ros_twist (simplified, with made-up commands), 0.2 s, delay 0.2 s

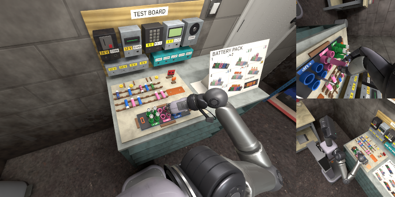R 326 -250 947, 58 -8 -81, 10 99 -2, 6, tips 13 25 104, 13 51 105, 5 37 56, -8 35 50. Base. Head -25 52. Camera 117 -34 1386, 56 -26 -79, -42 -91 0

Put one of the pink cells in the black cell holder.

twist: {linear: {x: -0.002, y: 0.004, z: -0.022}, angular: {x: 0.00, y: 0.00, z: 0.00}}
gripper: {position: 0.000}
thumb: {thumb_x: 0.000, thumb_y: 0.000, thumb_z: 0.000}
index: {index_x: 0.000, index_y: 0.000, index_z: 0.000}
middle: {middle_x: 0.000, middle_y: 0.000, middle_z: 0.000}
ring: {ring_x: 0.000, ring_y: 0.000, ring_z: 0.000}
cmd_vel: {linear: {x: 0.000, y: 0.000}, angular: {z: 0.00}}
head: {pan: 0.00, tilt: 0.00}
